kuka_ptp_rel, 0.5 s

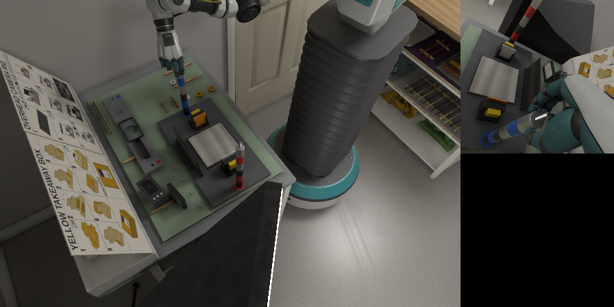R joints 49 27 69 55 -102 -55, 577 -355 1071, 0 0 -100, 54 84 0, 18, tips 14 31 124, 23 64 125, 6 63 125, -10 40 62, -21 40 56. Torso joints 447. Base. Camera 1094 392 1948, -38 -37 -85, -69 73 -1

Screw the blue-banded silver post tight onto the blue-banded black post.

PTP_REL {A1 -12.61, A2 -5.55, A3 21.03, A4 -30.59, A5 10.08, A6 49.78}
GRIP(2.9)
SET_thumb({thumb_x -0.2, thumb_y 0.9, thumb_z 0.1})
SET_ring({ring_x 0.1, ring_y 0.9, ring_z -4.5})
SET_little({little_x -0.7, little_y 1.0, little_z -3.6})
